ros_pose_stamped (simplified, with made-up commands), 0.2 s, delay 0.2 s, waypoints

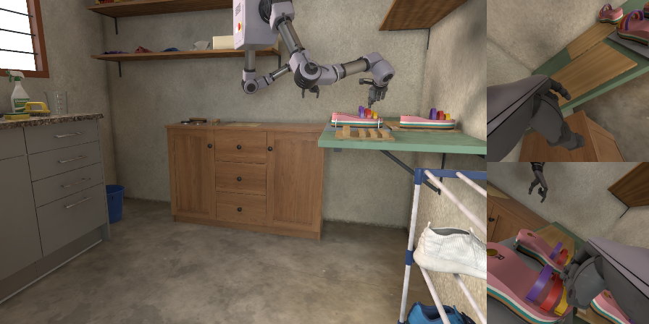R 497 -264 977, 11 33 -94, 48 81 34, 0, tips 21 44 81, 20 47 125, 5 43 75, -11 40 67, -27 38 60. L 440 301 1018, 0 1 -100, -94 35 0, 48, tips 15 -3 125, 24 -89 126, 5 -43 74, -11 -40 66, -27 -38 59. Base. Camera -425 -1639 1049, 21 95 -22, 98 -22 0
right_pose: {position: {x: 0.4974, y: -0.2641, z: 0.9769}, orientation: {x: 0.253, y: 0.952, z: 0.174, w: 0.013}}
right_gripper: {position: 0.0000}
right_thumb: {thumb_x: 0.0213, thumb_y: 0.0440, thumb_z: 0.0805}
right_index: {index_x: 0.0204, index_y: 0.0471, index_z: 0.1245}
right_middle: {middle_x: 0.0050, middle_y: 0.0433, middle_z: 0.0747}
right_ring: {ring_x: -0.0113, ring_y: 0.0401, ring_z: 0.0665}
right_little: {little_x: -0.0270, little_y: 0.0376, little_z: 0.0596}
left_pose: {position: {x: 0.4399, y: 0.3009, z: 1.0176}, orientation: {x: -0.571, y: 0.821, z: 0.002, w: 0.003}}
left_gripper: {position: 0.0480}
left_thumb: {thumb_x: 0.0152, thumb_y: -0.0031, thumb_z: 0.1246}
left_index: {index_x: 0.0243, index_y: -0.0890, index_z: 0.1258}
left_middle: {middle_x: 0.0050, middle_y: -0.0432, middle_z: 0.0737}
left_ring: {ring_x: -0.0113, ring_y: -0.0397, ring_z: 0.0657}
left_little: {little_x: -0.0271, little_y: -0.0376, little_z: 0.0592}
base: {forward: 0.0000, left: 0.0000, turn_left: 0.000}

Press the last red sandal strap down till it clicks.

right_pose: {position: {x: 0.4968, y: -0.2641, z: 0.9764}, orientation: {x: 0.253, y: 0.952, z: 0.174, w: 0.012}}
right_thumb: {thumb_x: 0.0212, thumb_y: 0.0443, thumb_z: 0.0808}
right_index: {index_x: 0.0202, index_y: 0.0462, index_z: 0.1248}
right_middle: {middle_x: 0.0050, middle_y: 0.0432, middle_z: 0.0747}
right_ring: {ring_x: -0.0111, ring_y: 0.0394, ring_z: 0.0670}
right_little: {little_x: -0.0273, little_y: 0.0374, little_z: 0.0603}
left_pose: {position: {x: 0.4400, y: 0.3010, z: 1.0172}, orientation: {x: -0.571, y: 0.821, z: 0.002, w: 0.002}}
left_gripper: {position: 0.0477}
left_thumb: {thumb_x: 0.0150, thumb_y: -0.0029, thumb_z: 0.1246}
left_index: {index_x: 0.0247, index_y: -0.0889, index_z: 0.1258}
left_middle: {middle_x: 0.0050, middle_y: -0.0432, middle_z: 0.0738}
left_ring: {ring_x: -0.0115, ring_y: -0.0397, ring_z: 0.0652}
left_little: {little_x: -0.0273, little_y: -0.0375, little_z: 0.0583}
base: {forward: -0.0002, left: -0.0005, turn_left: 0.000}
